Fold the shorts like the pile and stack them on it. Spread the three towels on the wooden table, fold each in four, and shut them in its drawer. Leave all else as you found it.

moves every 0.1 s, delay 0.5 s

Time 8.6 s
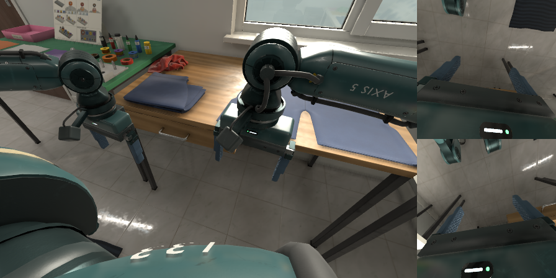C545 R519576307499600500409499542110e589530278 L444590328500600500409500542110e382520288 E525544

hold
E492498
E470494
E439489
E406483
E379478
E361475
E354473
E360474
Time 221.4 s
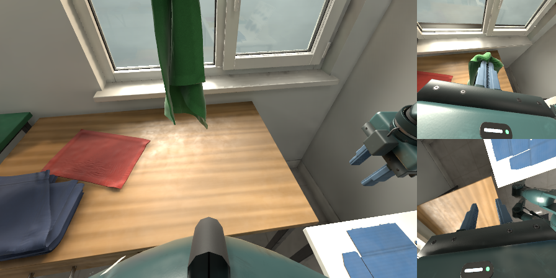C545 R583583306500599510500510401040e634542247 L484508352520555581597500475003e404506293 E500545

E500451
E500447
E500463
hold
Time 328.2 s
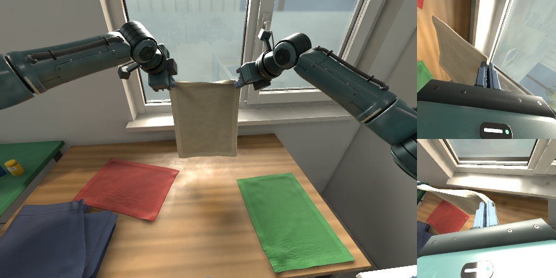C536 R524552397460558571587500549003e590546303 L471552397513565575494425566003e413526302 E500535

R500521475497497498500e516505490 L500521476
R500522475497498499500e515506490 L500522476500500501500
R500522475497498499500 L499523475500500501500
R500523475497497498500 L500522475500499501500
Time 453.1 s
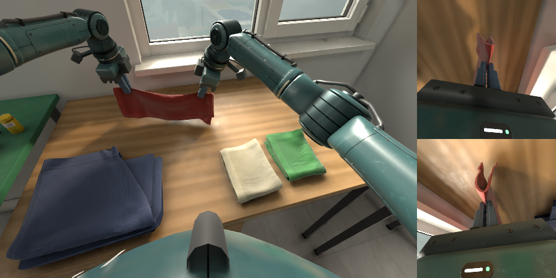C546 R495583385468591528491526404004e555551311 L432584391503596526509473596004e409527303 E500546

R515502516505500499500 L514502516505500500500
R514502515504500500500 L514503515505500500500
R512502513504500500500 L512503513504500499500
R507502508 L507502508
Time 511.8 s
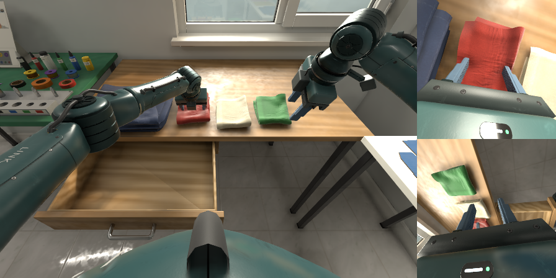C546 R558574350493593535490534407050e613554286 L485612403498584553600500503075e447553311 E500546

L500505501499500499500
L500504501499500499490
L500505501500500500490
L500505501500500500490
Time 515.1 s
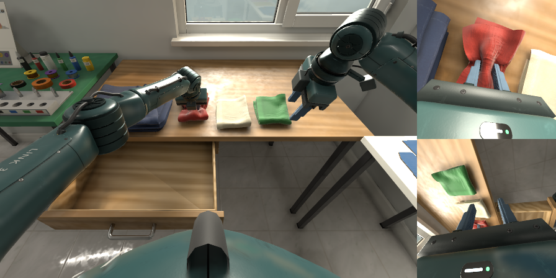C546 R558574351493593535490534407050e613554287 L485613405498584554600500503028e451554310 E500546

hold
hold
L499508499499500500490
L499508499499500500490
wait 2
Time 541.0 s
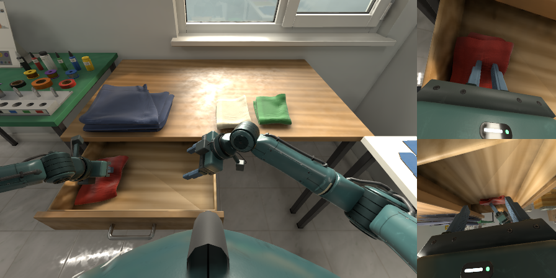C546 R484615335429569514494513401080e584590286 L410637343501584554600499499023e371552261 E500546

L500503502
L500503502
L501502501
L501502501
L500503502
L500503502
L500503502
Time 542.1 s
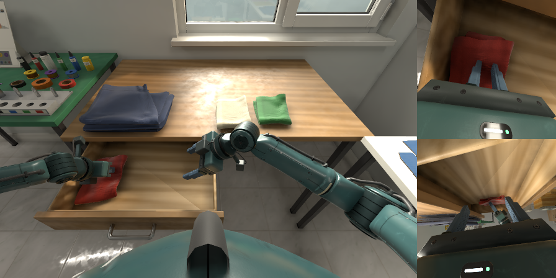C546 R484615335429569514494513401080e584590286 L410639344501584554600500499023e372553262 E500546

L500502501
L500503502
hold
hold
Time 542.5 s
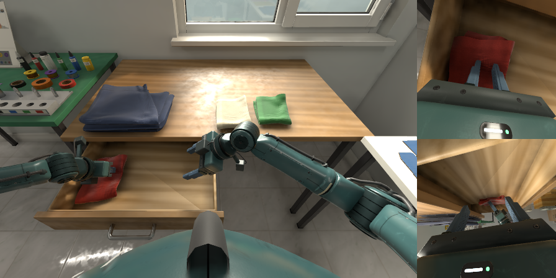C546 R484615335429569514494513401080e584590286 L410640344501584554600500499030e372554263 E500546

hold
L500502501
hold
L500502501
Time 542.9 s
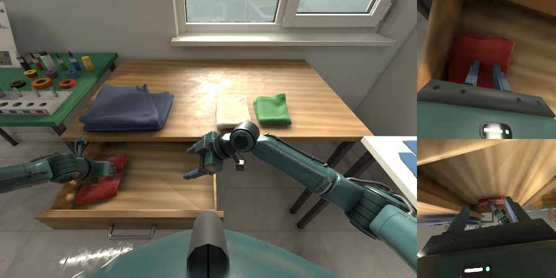C546 R484615335429569514494513401080e584590286 L410641345501584554600500499030e373554263 E500546

L500502501
L500503501
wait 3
L500503501499500500508
hold
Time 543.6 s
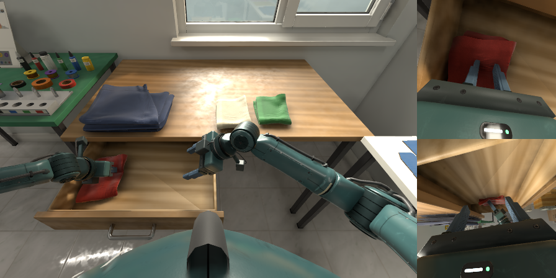C546 R484615335429569514494513401080e584590286 L410641345501584554600500499030e373554264 E500546

hold
L499503500
L499503500500500500508
L499503500
L499504500
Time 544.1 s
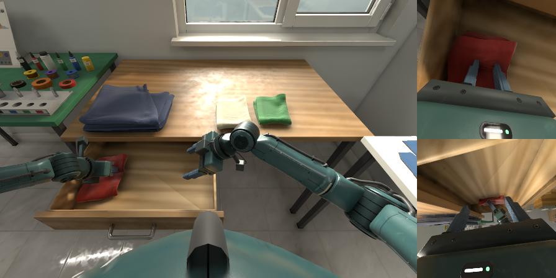C546 R484615335429569514494513401080e584590286 L410641346501584554600500499037e373554264 E500546

hold
L498503500500500500509
hold
L498504500
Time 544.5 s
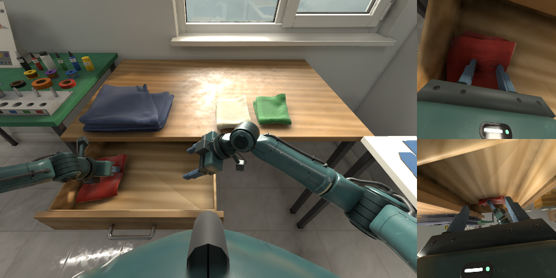C546 R484615335429569514494513401080e584590286 L410641346501584554600499499045e373555265 E500546

hold
L499504500499499500509
hold
L498503500
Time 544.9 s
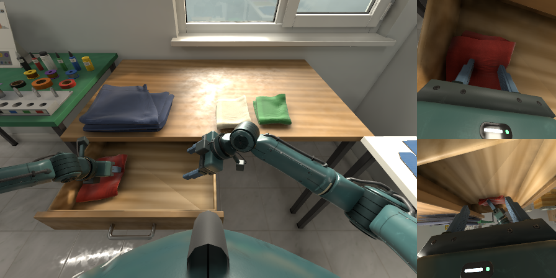C546 R484615335429569514494513401080e584590286 L410642346501584554600499499054e373555265 E500546

hold
L498504500500500501508
hold
L498504500499500500500
hold
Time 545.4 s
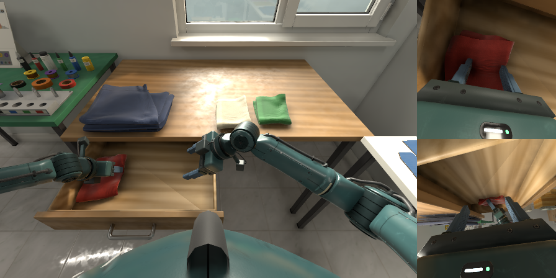C546 R484615335429569514494513401080e584590286 L410642346501584554600499499062e373555265 E500546

hold
hold
L498504500
hold
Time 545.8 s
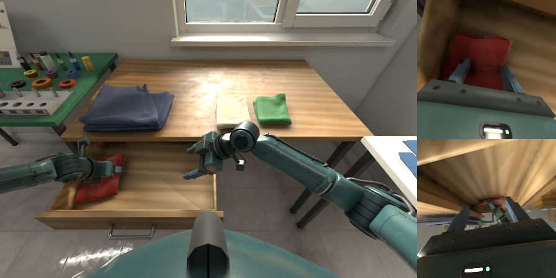C546 R484615335429569514494513401080e584590286 L410642346501584554600500499069e374555265 E500546

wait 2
L499496500
L499487500
L499478500
L500471499
L501469497
L502470495
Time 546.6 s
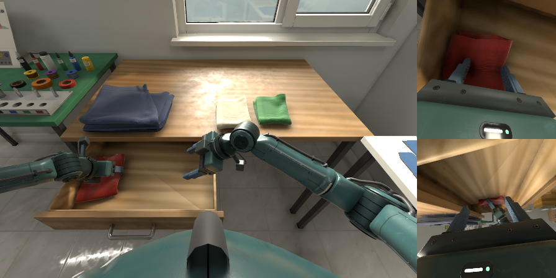C546 R484615335429569514494513401080e584590286 L410642347501584554600500499069e374555265 E500546

L503470493
L504470491
L505471488
L506472487
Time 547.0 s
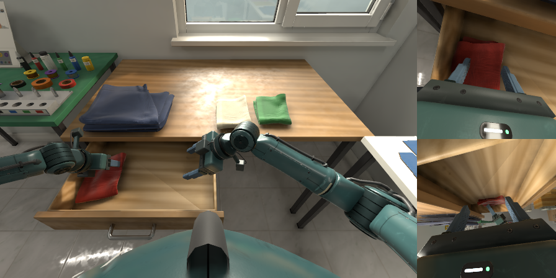C546 R484615335429569514494513401080e584590286 L410631346501584554600500499070e372551262 E500546

L505479489500499500500
L503486492
L502493496
hold
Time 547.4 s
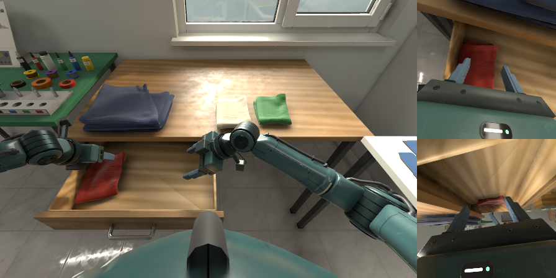C546 R484615335429569514494513401080e584590286 L411618342501584554600500499070e369546257 E500546

L500500500
hold
R502499501500500500503 L500500500500500500503
R508494503503498498500 L499499499500498498500
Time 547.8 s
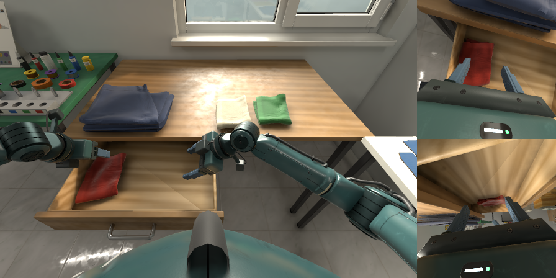C546 R484615335429569514494513401080e584590286 L413610338500584554600500500070e368544252 E500546

R515487505506496495497 L497497498499496495495
R522482507508495492500 L495495497499494493500
R527479510509494491497 L494494497499493492495
R529478511510493490500 L494493497499493492500
R528478511510493490500 L494494497499493492500
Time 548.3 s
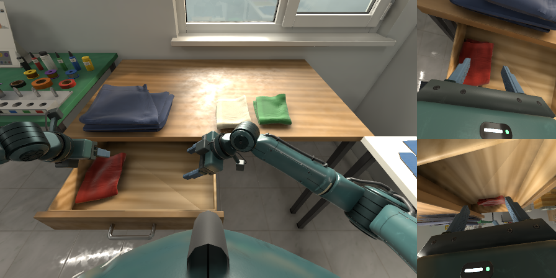C546 R484615335429569514494513401080e584590286 L413609338500584554600500500071e368544252 E500546

R528481512510493490500 L494495497498492492500
R527483512510493490496 L495494497498492492495
R527486513510494490500 L495494497499492492500
R526488513510493490500 L494495497499492492500
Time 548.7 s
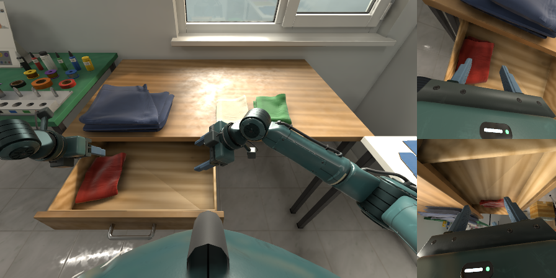C546 R493607338435574517503525403075e590584289 L411607337504585553599490509063e367542249 E500546

R525492513509492490500 L494495497499493491500
R525495514508492489500 L495495497499493491495
R525495514507492489500 L495495497499492492500
R525495514506492489503 L495495498499492492500
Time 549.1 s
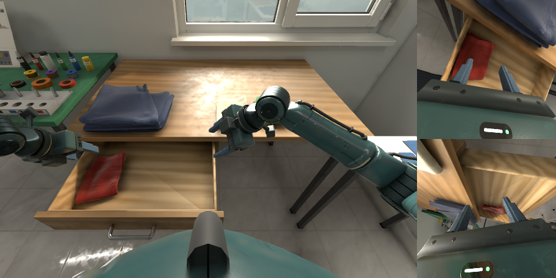C546 R506598343445580523518538409071e596575291 L409605335508585551595478520058e366541245 E500546

R525496514506491489500 L495495498499493492500
R524497514507491488494 L495496498498493492496
R524496515507491489500 L495496498498492492500
R524497515506491489500 L495497498498492491500
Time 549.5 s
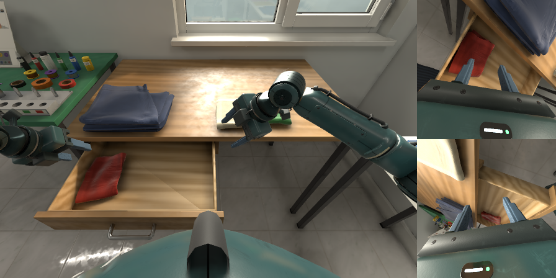C546 R517594349455585529535547419071e601569291 L407602334514585551589466532053e366540240 E500546

R524497516506492489500 L495497498498493491500
R523497517507492489500 L495497498497494492500
R522497517507491489500 L496497498497494492500
R521498518507491489500 L496497498497493491496
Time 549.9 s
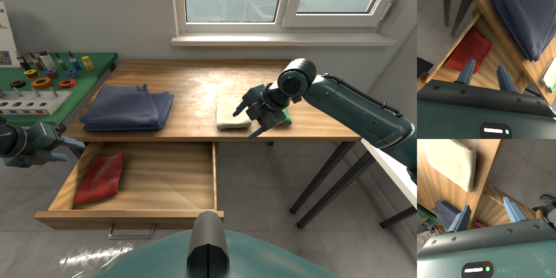C546 R528592355466588533553547430073e603564292 L404600333518584551579457543049e366539237 E500546

R521498519507491489503 L495497499497493491500
R521499519507491488500 L496497499497493491500
R520499520506491488500 L496496498497493491500
R519499520505491489500 L495496498497494491500
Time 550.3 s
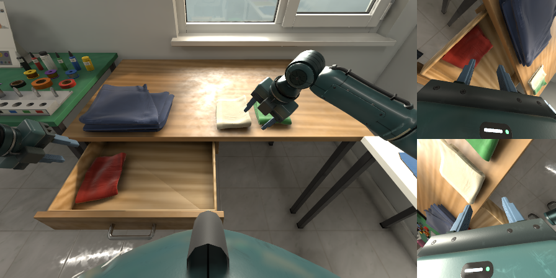C546 R538591362476590538570543442067e605560292 L402599332523583551568449553049e365539235 E500546

R517502521504490489503 L496497499498494492500
R517506523503489489503 L496498499497493492496
R517510524503489489495 L496498499497493491500
R517512526503489489500 L496498499497493491496
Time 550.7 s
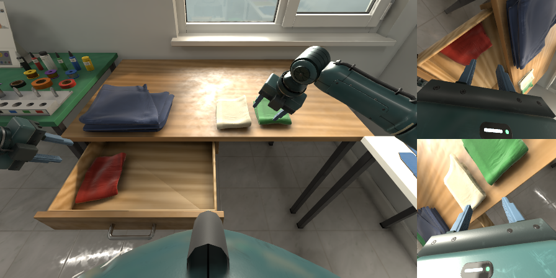C546 R548590370486588545584534458067e606557292 L400597332529582549554443562045e365538233 E500546

R515514526502489489500 L496498499497493491500
R514515526502490490500 L496498499497494492500
R511513521502492492500 L497499500498495494500
R508509515502494494500 L498499500499497495500
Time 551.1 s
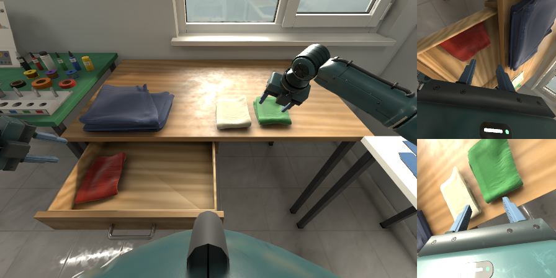C546 R556592380494587548594521473070e604555294 L398596331535580549539440570045e366538231 E500546

R504504508
R501501502
hold
hold
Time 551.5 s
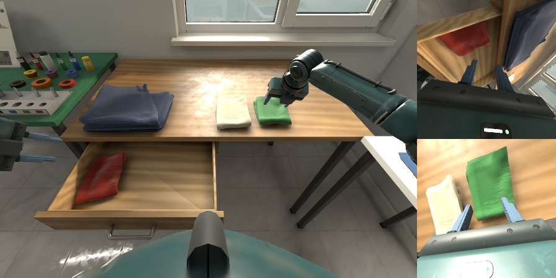C546 R563598392500586551599506490065e599555298 L397595330540577550524439576041e366537230 E500546

R500504503499501499500
R500509507499503499500 L500500500500499500500
R499513510499504500500
R500516510499504500500
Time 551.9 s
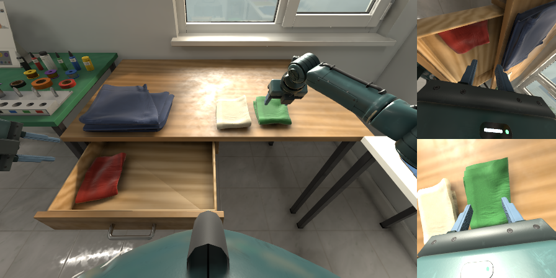C546 R565600396502585552600501495065e597556299 L396595330542576550519439577041e366537230 E500546

R501517510499503500500
R501517509500502500500
R500513506
R500509503
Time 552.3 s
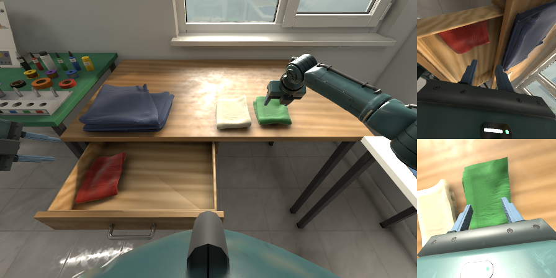C546 R565602397504586552600500493065e594556300 L396595331542576550519439577041e366537230 E500546

R501505501
hold
hold
R500501501
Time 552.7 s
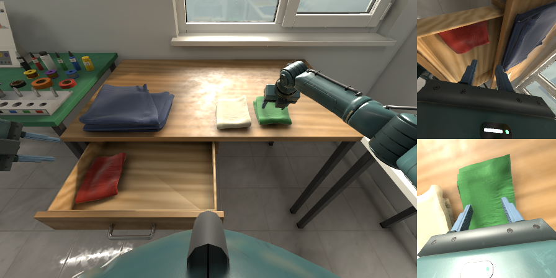C546 R565609401506586550599500488065e588558303 L396595330542576550518439577041e366537230 E500546

hold
hold
hold
hold
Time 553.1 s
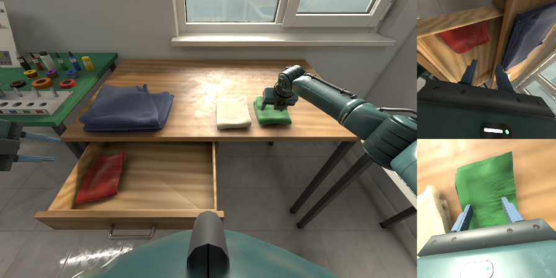C546 R565612402506586550599500488065e586559304 L396595331542576550518439577041e366537230 E500546

hold
R500502501
R500503502
hold
R501503501
R501504501
hold
R501504501
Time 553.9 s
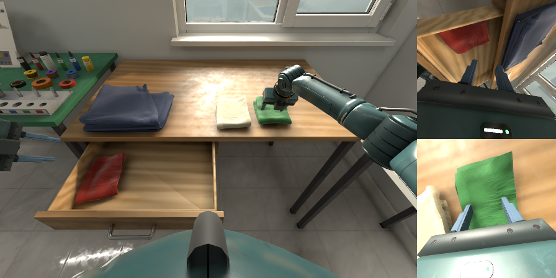C546 R565612403506586550599500488065e586559304 L396595331542576550518439577041e366537230 E500546

hold
R501504501
R501505501499500499490
R501505501499500499490
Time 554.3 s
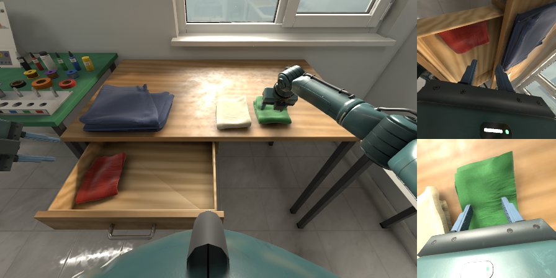C546 R565612403506586550599500488065e585559304 L396595331542576550518439577041e366537230 E500546

R501504501500500500490
R501505501
hold
R500505500
R501506500499500500492
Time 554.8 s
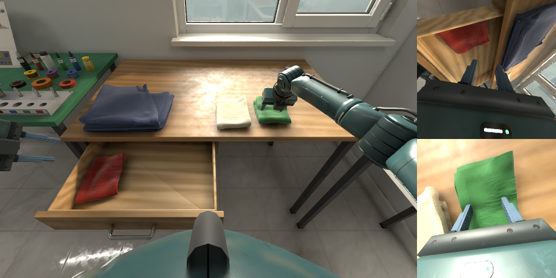C546 R565612403506586550599500488065e585559304 L396595331542576550518439577041e366537230 E500546

hold
R501506500
hold
R501506500499500499492
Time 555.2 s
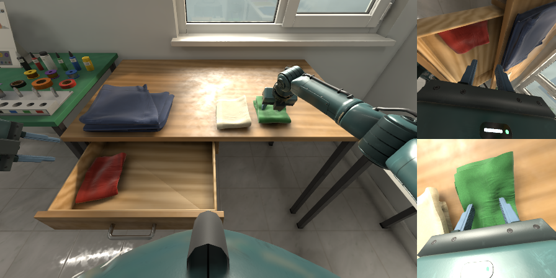C546 R565612404506586551599500488056e585559304 L396595331542576550518439577041e366537230 E500546

R501506501
hold
hold
R501506500500500500492
hold
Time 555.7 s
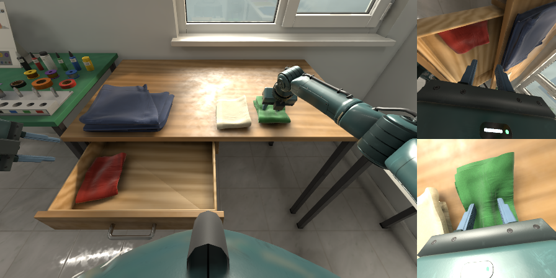C546 R565613404506586551599500489048e584559305 L396595331542576550518439577041e366537230 E500546

R501507500
hold
R501507500499500500492
hold
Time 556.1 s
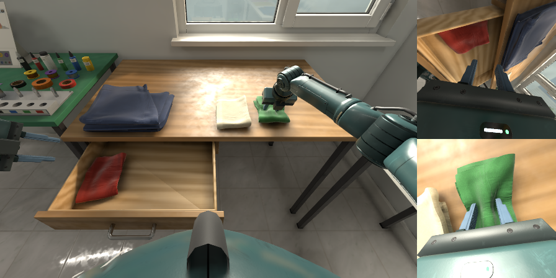C546 R565613404506586550599499489041e584559305 L396595331542576550518439577041e366537230 E500546

hold
hold
R501507499499501500490
R501507499499501500490
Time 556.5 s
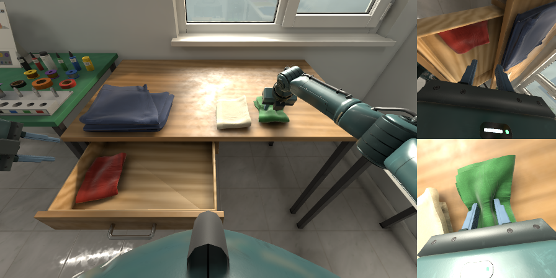C546 R565613404506586551599500489030e584559305 L396595331542576550518439577041e366537230 E500546

hold
hold
R500507500499500500490
R500507500499500500490
R499507500499500500490
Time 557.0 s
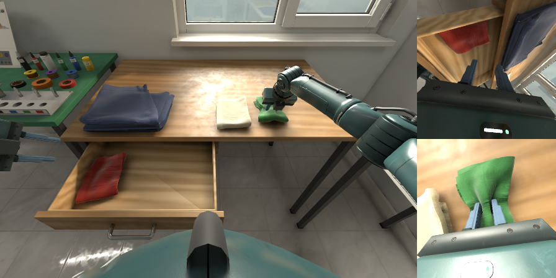C546 R566613404506586551599500488023e584559305 L396595331542576550518439577041e366537230 E500546

R500507499499500500490
R500507499
hold
R500508500
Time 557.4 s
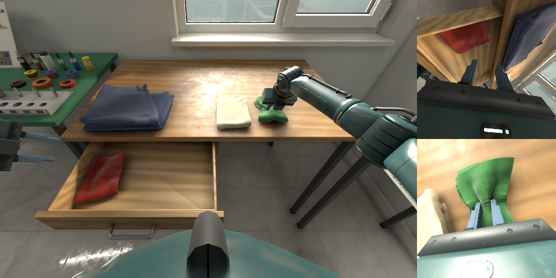C546 R566613404506586551599500488020e584559305 L396595331542576550518439577041e366537230 E500546

hold
R500507499
hold
hold
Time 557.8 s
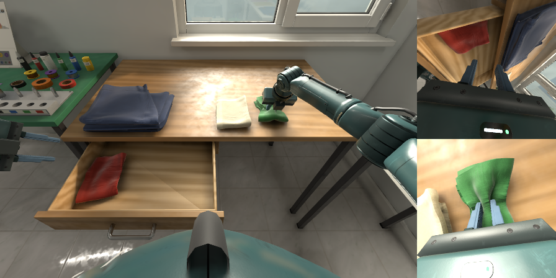C546 R566613404507586551599499488019e584559305 L396595331542576550518439577041e366537230 E500546

hold
hold
hold
R500501499
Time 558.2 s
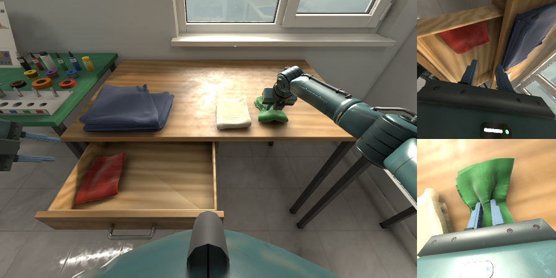C546 R566613404507586551599499488019e584559305 L396595331542576550518439577041e366537230 E500546

R500494498
R499486496499498501500
R499480495500496501500
R499477493500496500500
R498476490500496500500
R497477487500496501500
R498479485500496501500
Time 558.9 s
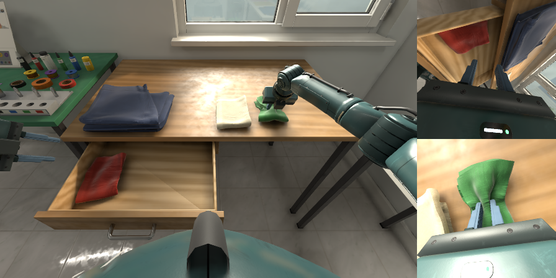C546 R566611404507586551599499488018e585559304 L396595330542576550518439577041e366537230 E500546

R498484487500497500500
R499490490500498500500
R499495495
hold
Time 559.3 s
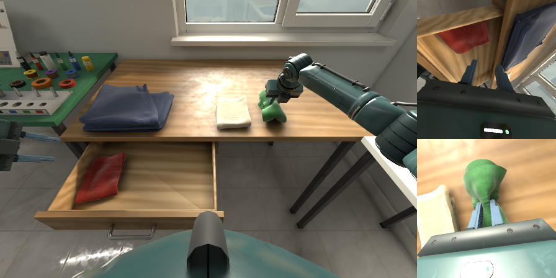C546 R565602400503586551600500494017e591556302 L396595330542576550518439577041e366537230 E500546

hold
hold
hold
hold
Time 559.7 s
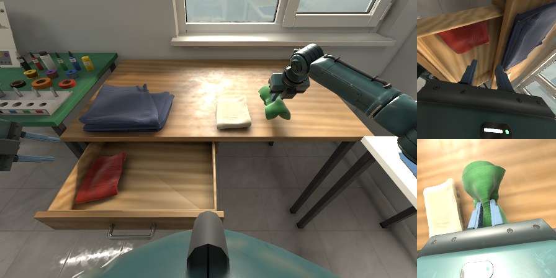C546 R564594395501586551600500499017e597554299 L396595330542576550518439577041e366537230 E500546

hold
hold
hold
hold
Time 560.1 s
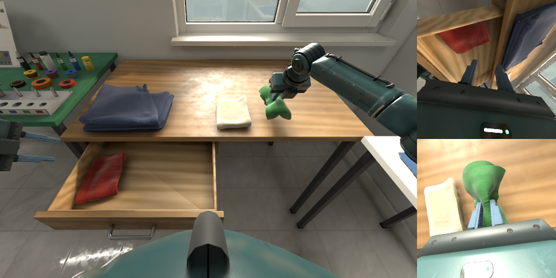C546 R564594394500586551600500499017e598554299 L396595330542576550518439577041e366537230 E500546

hold
hold
hold
R499498489
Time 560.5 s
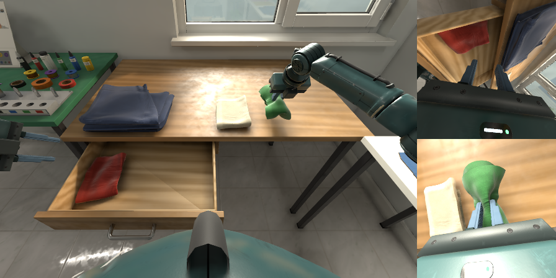C546 R564594394500586551600500499017e597554299 L396595330542576550518439577041e366537230 E500546

R497497477
R495496468
R493495463500499501500
R491496462
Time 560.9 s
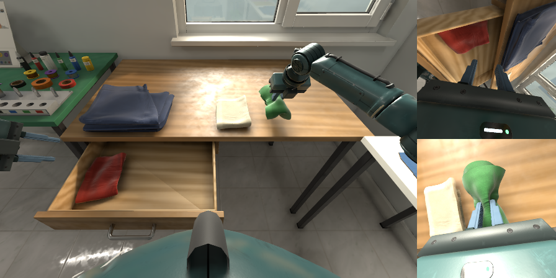C546 R564594394500586551600500499017e597554299 L396595330542576550518439577041e366537230 E500546

R490497464500500500500
R489498466500500500500
R488499469
R485500471
